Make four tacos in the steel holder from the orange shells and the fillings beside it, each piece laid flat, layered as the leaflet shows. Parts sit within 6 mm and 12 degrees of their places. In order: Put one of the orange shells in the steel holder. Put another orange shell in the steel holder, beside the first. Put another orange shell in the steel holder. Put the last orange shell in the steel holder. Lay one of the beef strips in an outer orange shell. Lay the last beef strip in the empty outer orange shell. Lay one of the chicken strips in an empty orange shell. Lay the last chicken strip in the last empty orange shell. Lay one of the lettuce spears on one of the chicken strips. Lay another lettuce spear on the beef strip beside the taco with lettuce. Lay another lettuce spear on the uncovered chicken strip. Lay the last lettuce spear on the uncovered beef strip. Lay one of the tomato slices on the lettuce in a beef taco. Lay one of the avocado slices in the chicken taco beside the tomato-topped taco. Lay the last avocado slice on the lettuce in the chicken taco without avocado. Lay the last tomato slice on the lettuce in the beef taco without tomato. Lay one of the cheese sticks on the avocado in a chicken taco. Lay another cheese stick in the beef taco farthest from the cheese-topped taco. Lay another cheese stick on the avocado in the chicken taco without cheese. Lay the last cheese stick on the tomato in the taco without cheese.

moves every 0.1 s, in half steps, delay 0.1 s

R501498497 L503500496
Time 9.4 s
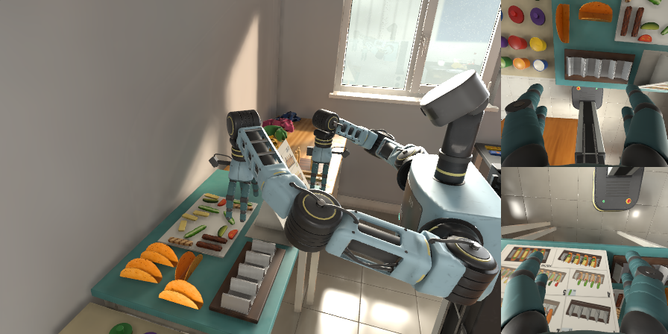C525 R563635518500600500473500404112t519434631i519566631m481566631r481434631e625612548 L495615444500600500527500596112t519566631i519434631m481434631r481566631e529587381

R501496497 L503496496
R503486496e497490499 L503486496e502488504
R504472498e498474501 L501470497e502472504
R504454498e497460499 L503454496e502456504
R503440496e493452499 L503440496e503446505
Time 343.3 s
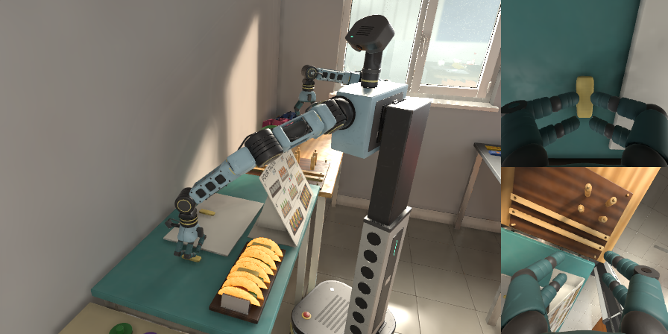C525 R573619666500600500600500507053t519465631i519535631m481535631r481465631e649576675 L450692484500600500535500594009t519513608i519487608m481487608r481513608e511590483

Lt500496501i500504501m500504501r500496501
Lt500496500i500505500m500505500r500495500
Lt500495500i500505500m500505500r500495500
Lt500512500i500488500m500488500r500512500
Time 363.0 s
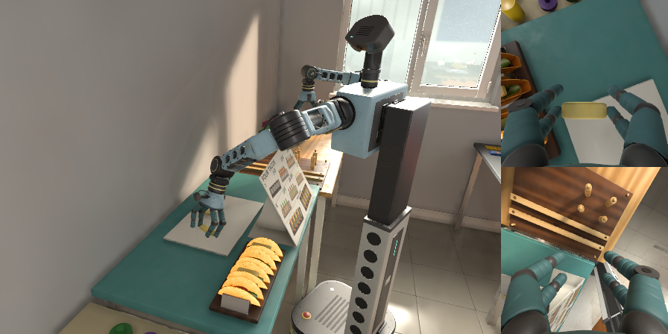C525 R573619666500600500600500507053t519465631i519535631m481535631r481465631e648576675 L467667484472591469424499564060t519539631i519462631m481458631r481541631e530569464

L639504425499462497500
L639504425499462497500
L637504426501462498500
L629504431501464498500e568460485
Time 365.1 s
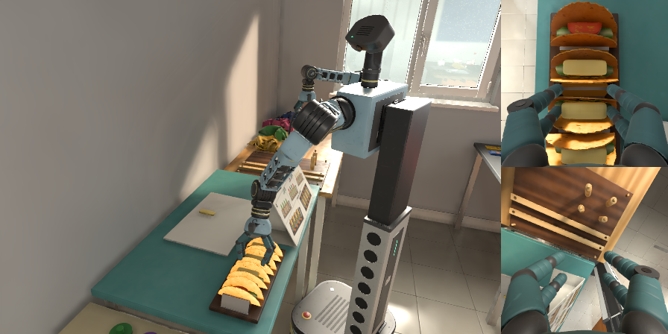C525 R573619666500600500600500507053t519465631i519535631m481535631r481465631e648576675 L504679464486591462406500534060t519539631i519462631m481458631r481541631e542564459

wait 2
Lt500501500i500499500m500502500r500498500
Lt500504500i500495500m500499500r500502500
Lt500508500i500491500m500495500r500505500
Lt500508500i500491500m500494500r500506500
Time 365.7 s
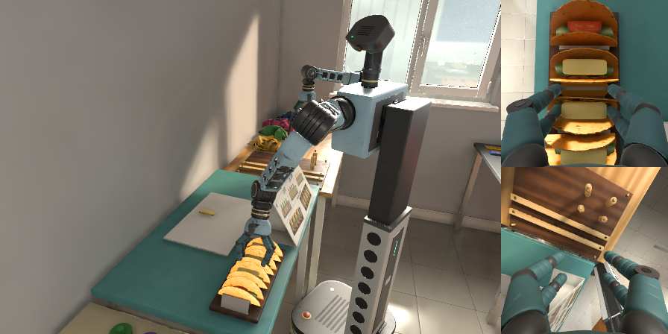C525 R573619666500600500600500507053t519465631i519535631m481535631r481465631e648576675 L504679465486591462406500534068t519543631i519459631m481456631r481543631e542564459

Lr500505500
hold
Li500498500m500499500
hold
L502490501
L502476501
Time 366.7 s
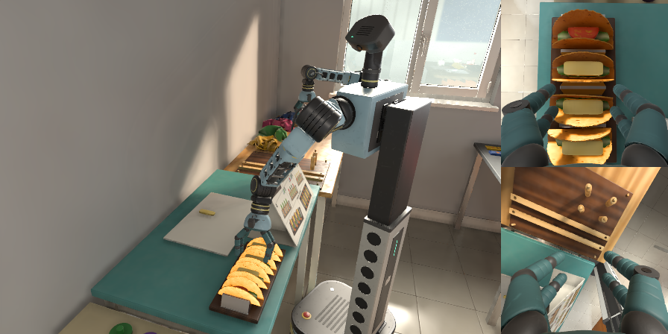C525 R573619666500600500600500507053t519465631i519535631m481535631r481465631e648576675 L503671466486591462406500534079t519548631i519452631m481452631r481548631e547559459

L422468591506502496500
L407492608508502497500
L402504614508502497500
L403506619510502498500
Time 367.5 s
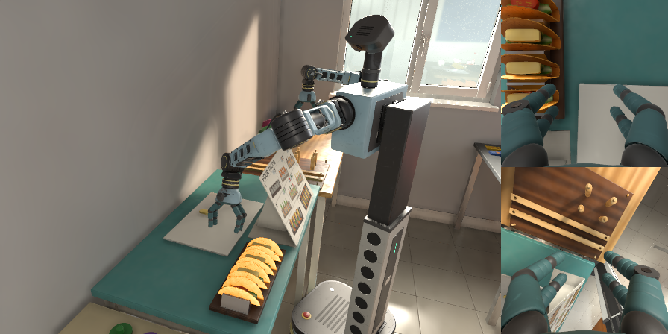C525 R573619666500600500600500507053t519465631i519535631m481535631r481465631e648576675 L476667498489595469407500536079t519548631i519452631m481452631r481548631e523574468

L436508638510504498500
L442508641510504498500
L446506641508502497500
L448506642508502497500e436548600
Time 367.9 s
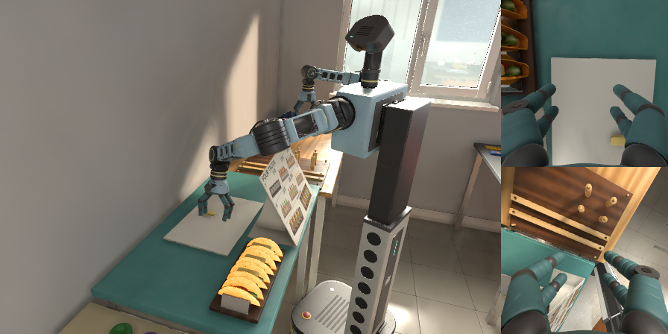C525 R573619666500600500600500507053t519465631i519535631m481535631r481465631e648576675 L466669519490596474407501537079t519548631i519452631m481452631r481548631e512583480

L451506641508502497500
L452506639509502500500
L459506620509502500500
L468504594
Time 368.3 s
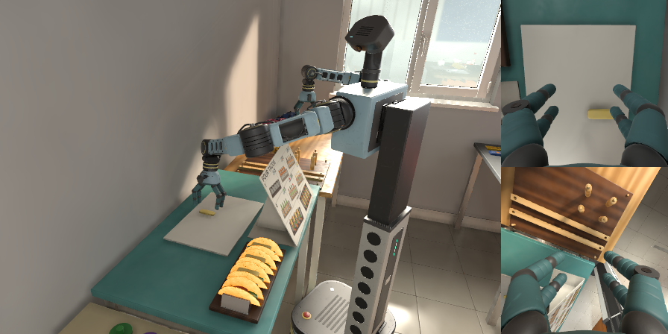C525 R573619667500600500600500507053t519465631i519535631m481535631r481465631e649576675 L458670541493597478407501538079t519548631i519452631m481452631r481548631e503590497

L480502562
hold
hold
hold
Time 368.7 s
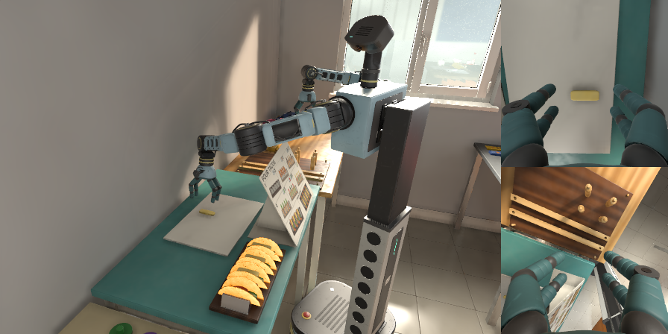C525 R573619667500600500600500507053t519465631i519535631m481535631r481465631e649576675 L454671551492598480408501538079t519548631i519452631m481452631r481548631e501592503

hold
hold
L501510498
L502524496
L501550494
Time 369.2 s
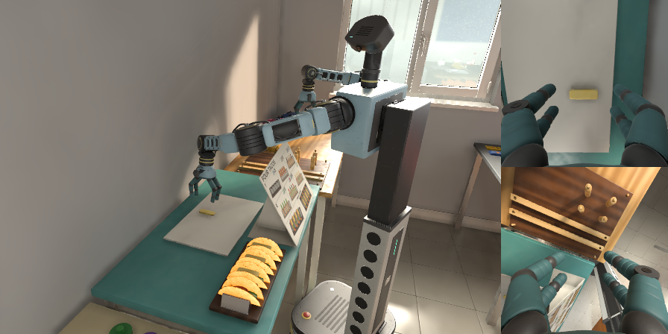C525 R573619667500600500600500507053t519465631i519535631m481535631r481465631e649576675 L454672551492598480408500538079t519548631i519452631m481452631r481548631e501592504

L501570494500498500500
L503578495
L503576495
L504560497
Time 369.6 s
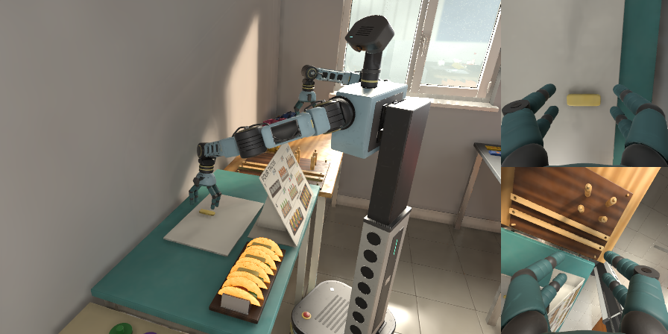C525 R573619667500600500600500507053t519465631i519535631m481535631r481465631e649576675 L454682551493598480407501537079t519548631i519452631m481452631r481548631e502597507

L504546497
hold
L503512499
hold
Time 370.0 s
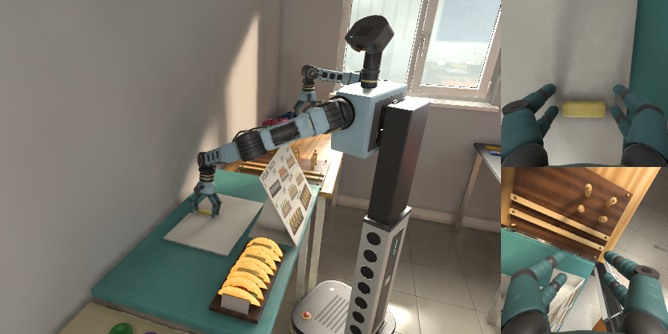C525 R573619667500600500600500507053t519465631i519535631m481535631r481465631e649576675 L454689550493598480407500537079t519548631i519452631m481452631r481548631e502599509

hold
hold
Lt500495500i500505500m500505500r500495500
hold
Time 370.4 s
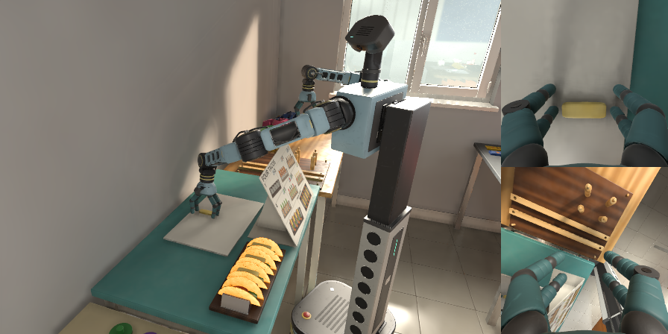C525 R573619667500600500600500507053t519465631i519535631m481535631r481465631e649576675 L454689550492598480407500537078t519547631i519453631m481452631r481548631e502599509

Lt500495500i500505500
Lt500496500i500504500m500505500r500495500
Lt500499500i500502500m500503500r500497500
Lt500498500i500503500m500504500r500496500
Li500503500r500496500
Lt500498500
Lt500498500i500503500m500504500r500496500
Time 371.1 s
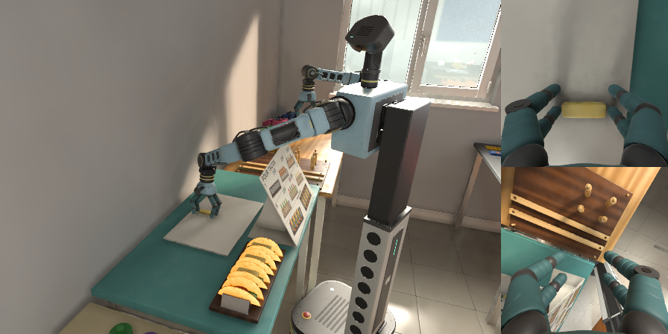C525 R573619667500600500600500507053t519465631i519535631m481535631r481465631e649576675 L454689550492598481407500537063t519540631i519461631m481457631r481543631e502599509

Lt500501500i500499500m500503500
Lt500501500
Lm500503501r500497501
hold
Lm500504501
Lm500504500r500496500
Lt500497500i500503500m500506500r500499500
L501500498t500498500m500503500r500497500
L500498496m500502500
L494498486499504502500
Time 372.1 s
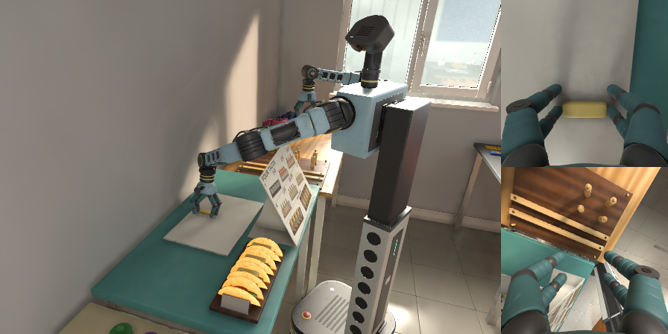C525 R573619667500600500600500507053t519465631i519535631m481535631r481465631e649576675 L454689550492598481407500537061t519539631i519461631m481459631r481542631e502599509

L488498471497506501500
L478498451495512502500r500498500
L470498435494516504500
L464496425493520505500
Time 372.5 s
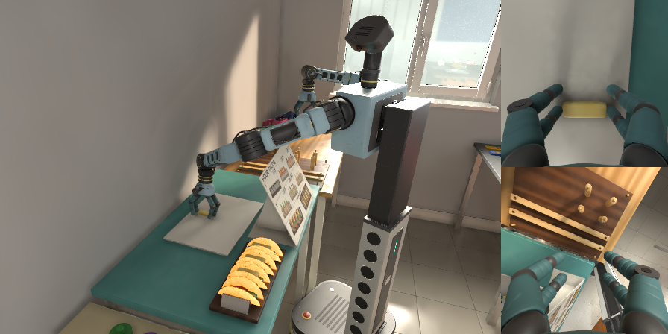C525 R573619667500600500600500507053t519465631i519535631m481535631r481465631e649576675 L452689546491597479409500541060t519539631i519462631m481459631r481542631e502598507

L460496424493522505500
L458496425491524504500
L454496427491526504500
L452496431493528505500
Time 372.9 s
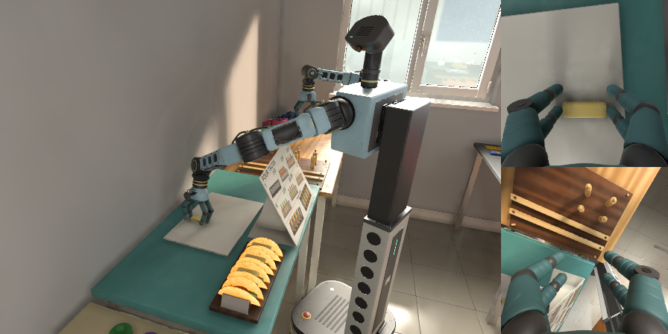C525 R573619666500600500600500507053t519465631i519535631m481535631r481465631e649576675 L445689534486596477414500552060t519539631i519462631m481459631r481542631e503597503

L450496434492532507500
L451496437492534507500
L450496439492534507500
L449498445494536508500
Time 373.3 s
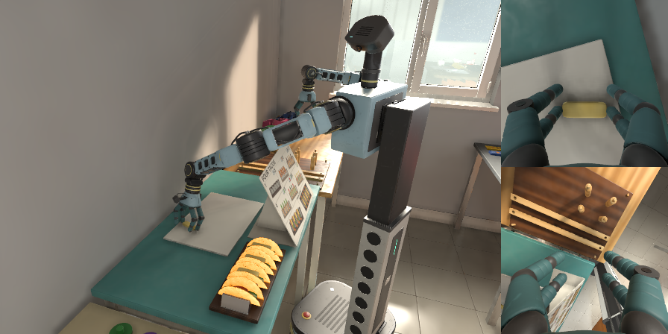C525 R573619666500600500600500507053t519465631i519535631m481535631r481465631e649576675 L437689524480595476424500565060t519539631i519462631m481459631r481542631e503597501

L448498451494538508500
L448498456495540509500
L447496459495540509500
L447496467495542509500
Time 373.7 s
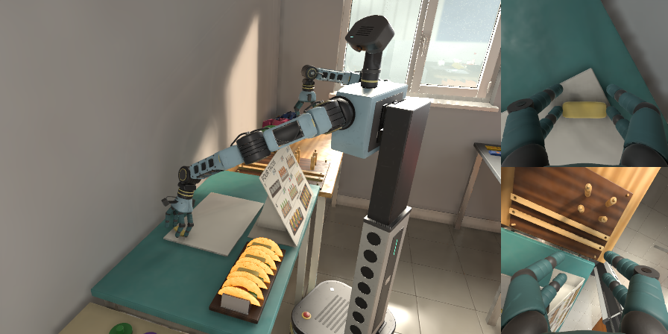C525 R573619667500600500600500507053t519465631i519535631m481535631r481465631e649576675 L428689516472593478439500579060t519539631i519462631m481459631r481542631e504598500

L449498472495540509500
L459498479496534507500
L471498485497526505500
L483496494498516504500
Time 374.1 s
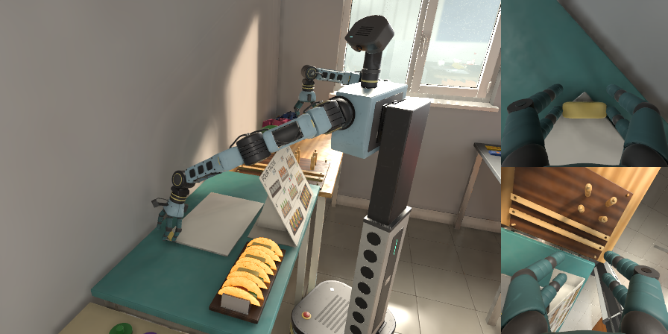C525 R573619666500600500600500507053t519465631i519535631m481535631r481465631e649576675 L420688512464592483456500590060t519539631i519462631m481459631r481542631e504600502

hold
hold
hold
L503498499
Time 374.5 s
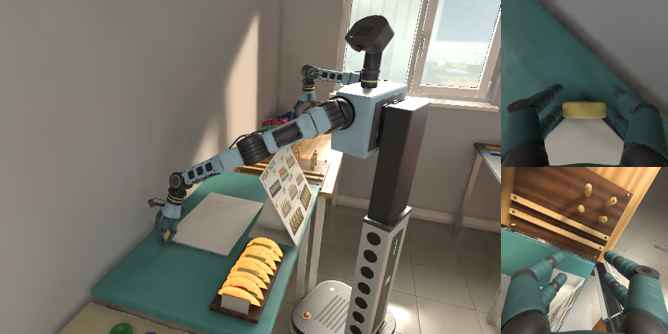C525 R573619666500600500600500507053t519465631i519535631m481535631r481465631e649576675 L418688511463591484461500592060t519539631i519462631m481459631r481542631e504600503

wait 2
L504500500
L504504500
L504506500
L503506499
L502506501
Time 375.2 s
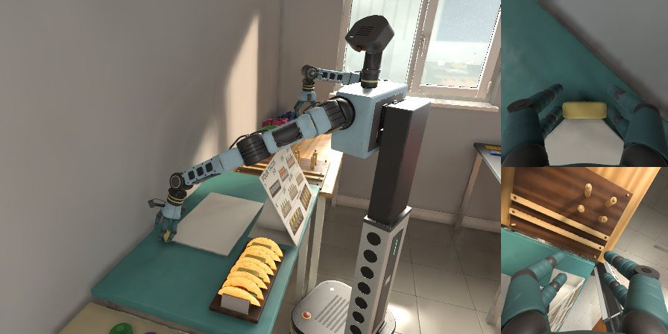C525 R573619666500600500600500507053t519465631i519535631m481535631r481465631e649576675 L418689511462591484461500592060t519539631i519462631m481459631r481542631e504601503

hold
hold
hold
hold
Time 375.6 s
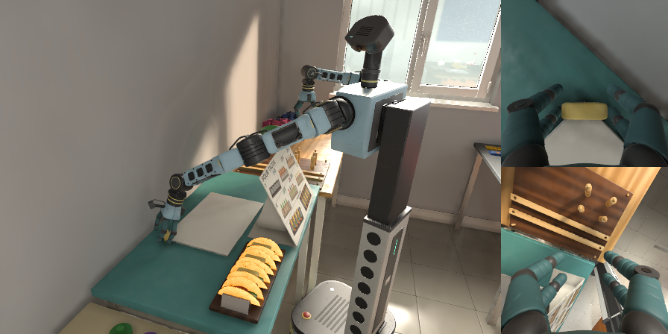C525 R573619666500600500600500507053t519465631i519535631m481535631r481465631e649576675 L418690511463591484461500592060t519539631i519462631m481459631r481541631e504601504

hold
hold
L504496500
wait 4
L504482500
L505462498
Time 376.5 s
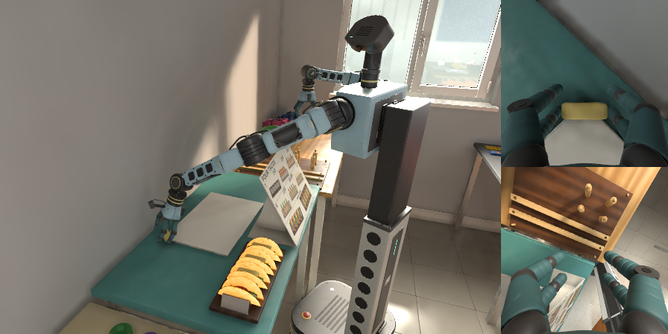C525 R573619666500600500600500507053t519465631i519535631m481535631r481465631e649576675 L418690512463591484461500592060t519539631i519462631m481458631r481542631e504601504

L507426495
L514396487500498500500
L532382469500490500500
L552386446500484500500
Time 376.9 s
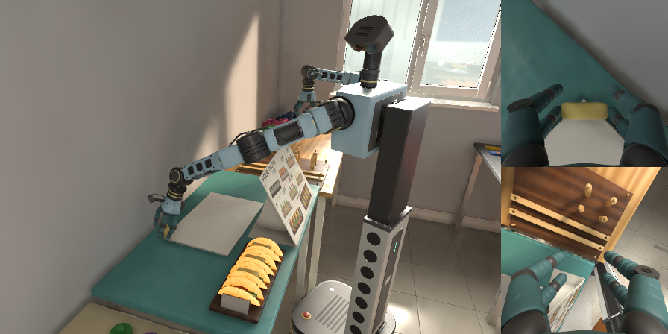C525 R573619666500600500600500507053t519465631i519535631m481535631r481465631e649576675 L419679511462591484461500592060t519539631i519462631m481458631r481542631e505592494

L575412424500476500500
L591442405501472498500
L601472394501468498500
L604490389501466498500
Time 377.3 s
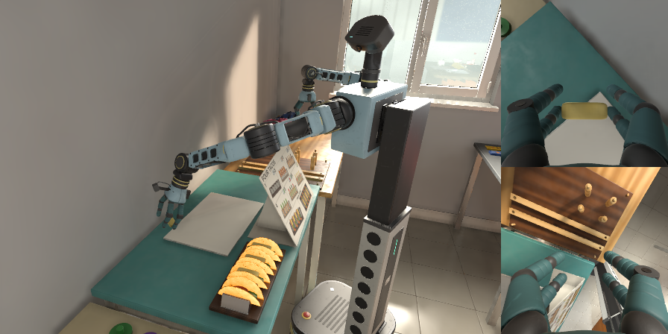C525 R573619666500600500600500507053t519465631i519535631m481535631r481465631e649576675 L430666499464591479450500587060t519539631i519462631m481458631r481542631e513582478

L606500388501466498500
L607502386501466498500e564456441
L607502386501464498500
L609504387501464498500
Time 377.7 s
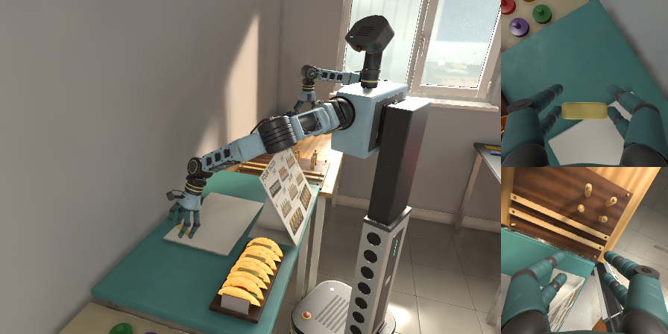C525 R573619666500600500600500507053t519465631i519535631m481535631r481465631e648576675 L446666482468591474436500577060t519539631i519462631m481458631r481542631e524574468

L610506385501464498500
L609506387501466498500
L609504387499466497500e565464470
L608504389499466497500
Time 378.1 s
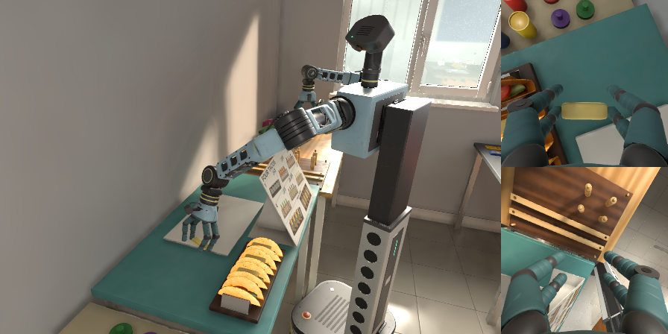C525 R573619666500600500600500507053t519465631i519535631m481535631r481465631e648576675 L462667464474591469423499563060t519539631i519462631m481458631r481542631e534567462

L608504389499466497500
L608504389500464500500
L605504392500466500500
L599504398500468500500e548478489
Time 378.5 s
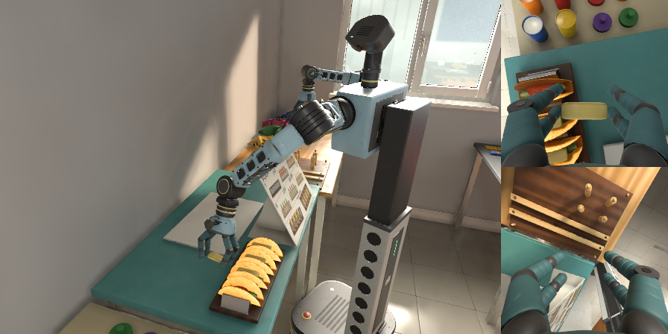C525 R573619666500600500600500507053t519465631i519535631m481535631r481465631e648576675 L478668447480591464412500548060t519539631i519462631m481458631r481542631e544562459

L581502416500474500500e540484491
L560500439500480500500e530492493
L538500465
L520498483
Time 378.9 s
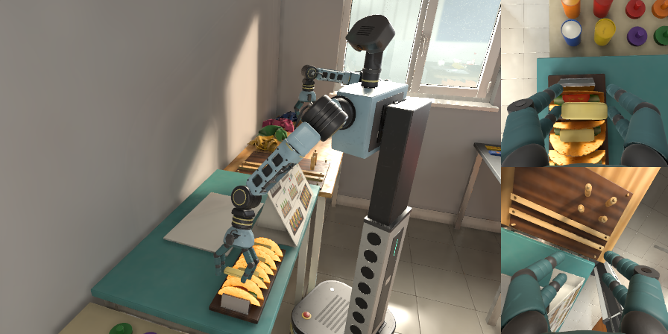C525 R573619666500600500600500507053t519465631i519535631m481535631r481465631e648576675 L491668434485591462407499535060t519539631i519462631m481458631r481542631e549560458

hold
hold
hold
L503510499
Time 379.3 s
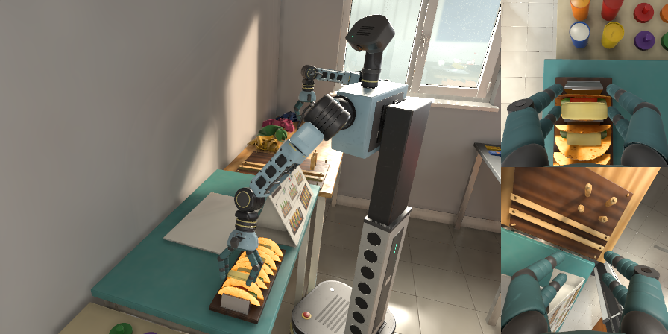C525 R573619666500600500600500507053t519465631i519535631m481535631r481465631e648576675 L492668433486591462406500534060t519539631i519462631m481458631r481542631e549560458

L503522499
L503540499
L503552499500500500500
L503552499
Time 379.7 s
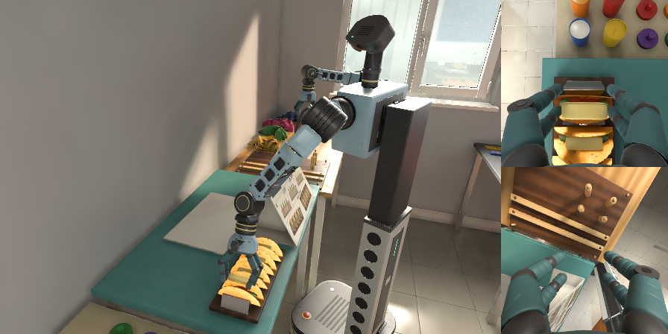C525 R573619666500600500600500507053t519465631i519535631m481535631r481465631e648576675 L492673432486591462406500534060t519539631i519462631m481458631r481542631e546562458

L503544499
hold
hold
hold
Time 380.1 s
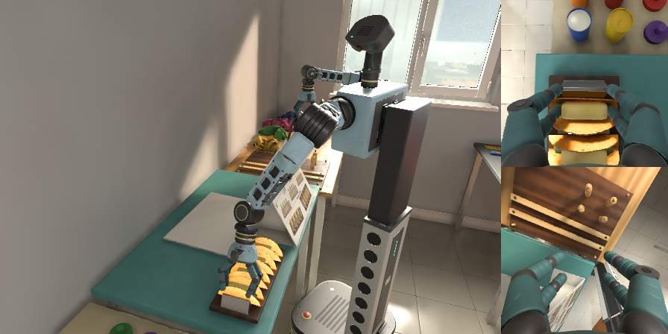C525 R573619666500600500600500507053t519465631i519535631m481535631r481465631e648576675 L492679432486591462406500534060t519539631i519462631m481458631r481542631e543566458

L504500502
hold
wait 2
Lm500502500
Lt500503500i500497500m500499500r500501500
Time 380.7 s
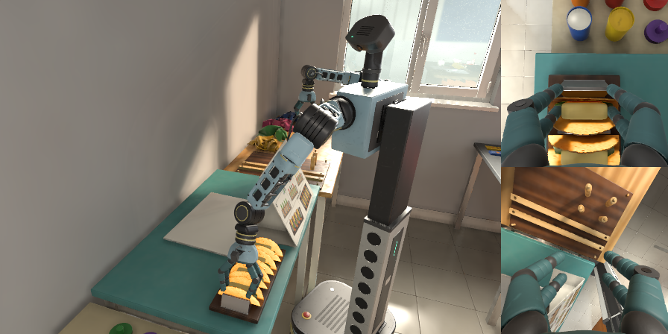C525 R573619666500600500600500507053t519465631i519535631m481535631r481465631e648576675 L492679432486591462406500534060t519539631i519462631m481458631r481542631e543566458

Lt500507500i500492500m500496500r500504500
Lt500509500i500490500m500494500r500506500
hold
hold
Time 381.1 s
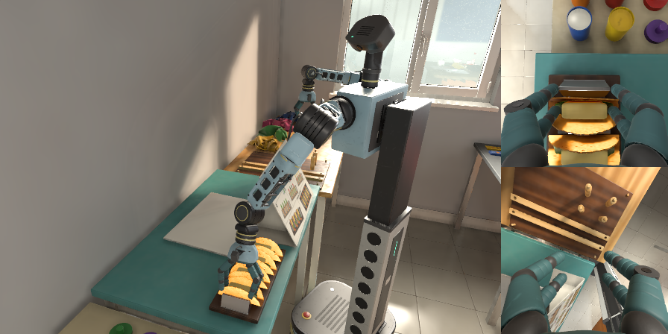C525 R573619666500600500600500507053t519465631i519535631m481535631r481465631e648576675 L492679432486591462406500534077t519547631i519454631m481454631r481547631e543566458

L502494501
L504478502
L508456511
L517424533e552454495
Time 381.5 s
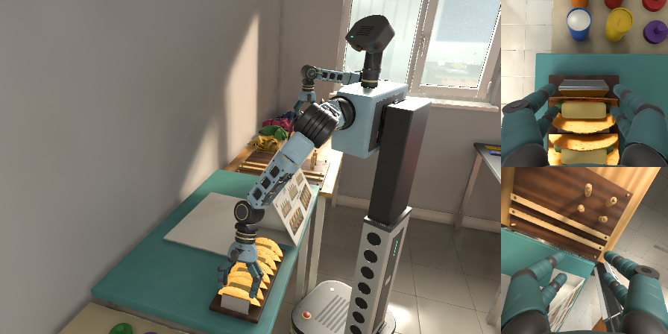C525 R573619666500600500600500507053t519465631i519535631m481535631r481465631e648576675 L492677433486591462406500534079t519548631i519452631m481452631r481548631e544564458

L525402557e566440498
L532394583e573438501
L536402592
L532422582
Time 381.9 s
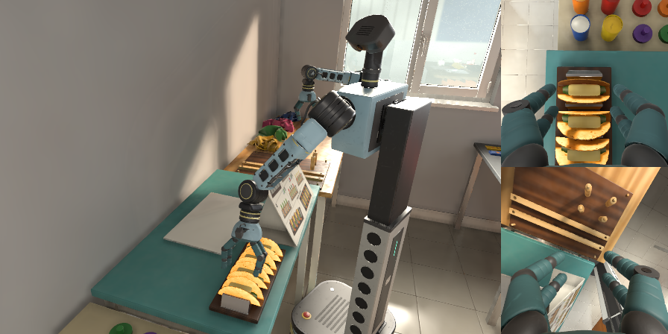C525 R573619666500600500600500507053t519465631i519535631m481535631r481465631e648576675 L496662443486591461406500534079t519548631i519452631m481452631r481548631e555555458

L525446562
L518470536
hold
hold
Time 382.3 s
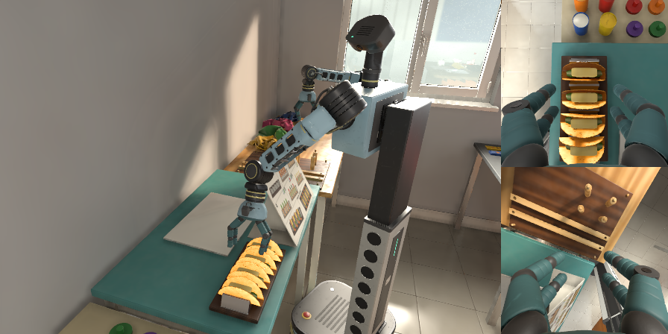C525 R573619667500600500600500507053t519465631i519535631m481535631r481465631e648576675 L499655451486591461406500534079t519548631i519452631m481452631r481548631e559551459

hold
hold
L504500505503494499500t500498500i500502500m500502500r500498500
L506500510504484497500t500488500i500512500m500511500r500488500
L509504522508468497500m500511500
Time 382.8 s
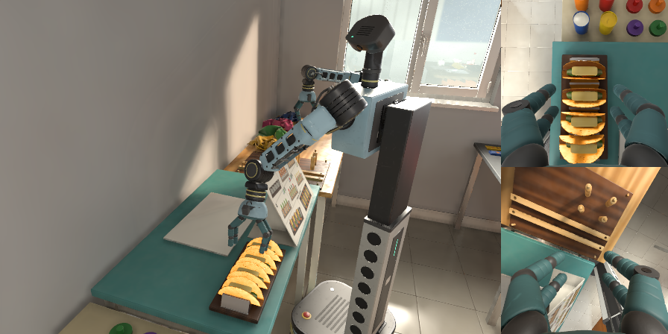C525 R573619666500600500600500507053t519465631i519535631m481535631r481465631e648576675 L499655452487592462406500533077t519547631i519453631m481453631r481547631e559551459

L512506533513452497500t500499500i500501500m500501500r500499500
L516510544516438499500t500492499i500514499m500514499r500486499
L519512550519428498500t500496500i500504500m500505500r500496500e489526490
L523512552522422500500t500488498i500518497m500517497r500483497
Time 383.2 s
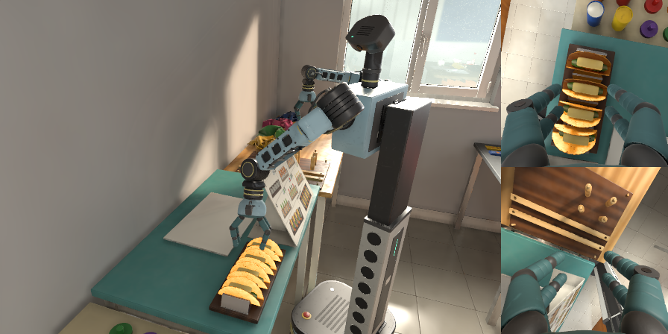C525 R573619666500600500600500507053t519465631i519535631m481535631r481465631e648576675 L501656457497594466400499508054t519536631i519465631m481465631r481535631e556553458

L525512553521420502500t500501500i500499500m500499500r500501500
L526512554522420505500t500502500
L526514556521420506500t500504501i500493501
L526514556520418510500e515516492
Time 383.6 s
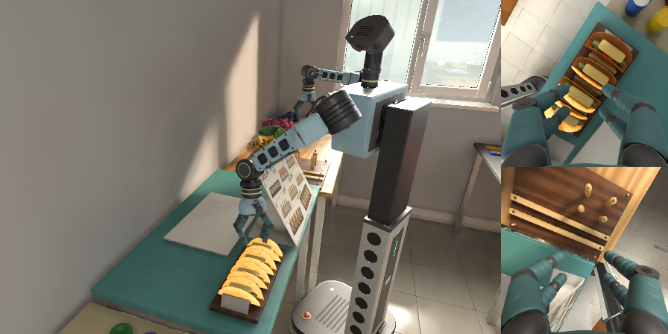C525 R573619666500600500600500507053t519465631i519535631m481535631r481465631e648576675 L505659465508597478406499466049t519534631i519468631m481468631r481532631e556557457

L526512556519418512500r500502500e522518491
L526512554518418514500
L528512555517420515500
L527512552514424516500
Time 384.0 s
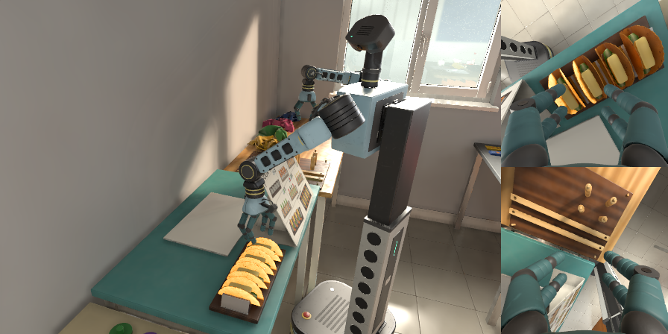C525 R573619666500600500600500507053t519465631i519535631m481535631r481465631e648576675 L508661474508599491430499429052t519535631i519466631m481466631r481534631e560559456

L525512548512432515500
L521508538510446512500
L516506526507460508500
L511502514
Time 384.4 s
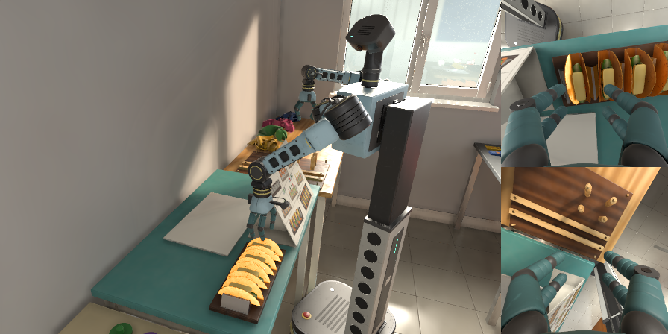C525 R573619667500600500600500507053t519465631i519535631m481535631r481465631e648576675 L512663482502600499459500409053t519535631i519466631m481466631r481535631e563559456

hold
hold
hold
hold
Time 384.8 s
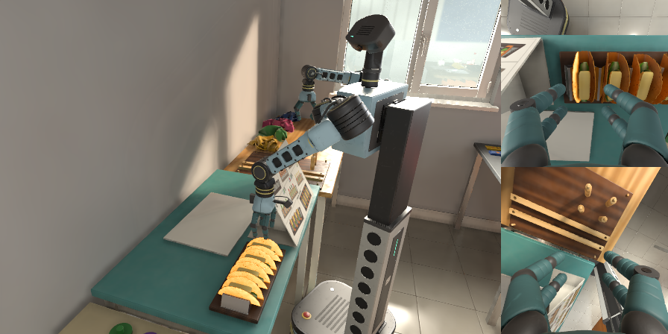C525 R573619667500600500600500507053t519465631i519535631m481535631r481465631e648576675 L512663483501600500465500406053t519535631i519466631m481466631r481535631e564559456

hold
hold
hold
L501500498
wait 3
L502516501
L502534501
L502556501499498502500
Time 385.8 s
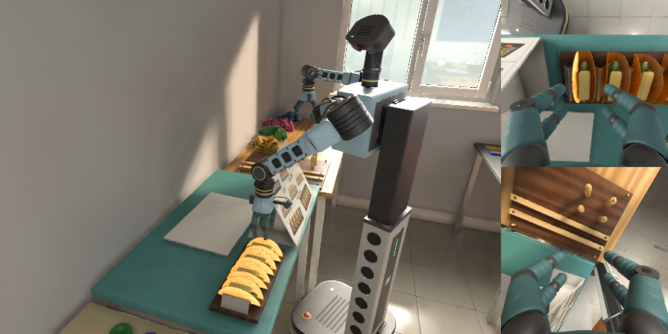C525 R573619667500600500600500507053t519465631i519535631m481535631r481465631e648576675 L512665483501600500466500406053t519535631i519466631m481466631r481535631e562560456

L502568501
L502566501
L502556501500500500500
L503536499
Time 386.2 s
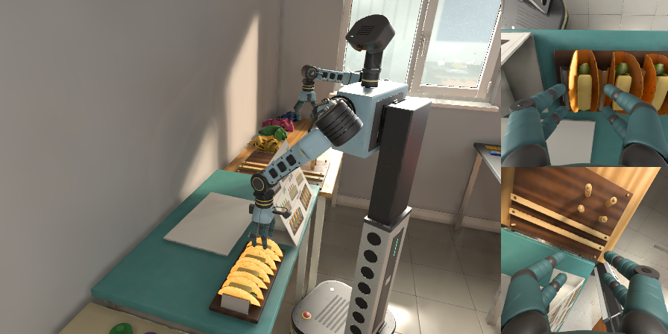C525 R573619666500600500600500507053t519465631i519535631m481535631r481465631e648576675 L512675483500600500466500406053t519535631i519466631m481466631r481535631e555564455

hold
hold
hold
hold
Lt500495500i500505500m500505500r500495500
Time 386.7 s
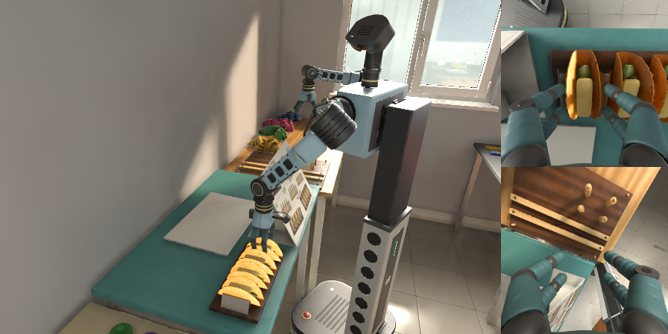C525 R573619666500600500600500507053t519465631i519535631m481535631r481465631e648576675 L512678483500600500466500406053t519535631i519466631m481466631r481535631e553565455

hold
Lt500495500i500505500m500505500r500495500
Lt500495500i500505500m500505500r500495500
Lt500495500i500501500m500505500r500499500
